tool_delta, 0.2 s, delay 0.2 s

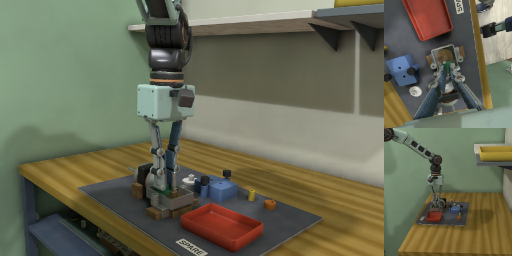R -45 224 634, 0 100 -1, -73 0 -68, 12. Base. Camera 288, 1 19 98, 100 -3 0

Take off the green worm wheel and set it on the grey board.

R500500468500500500496
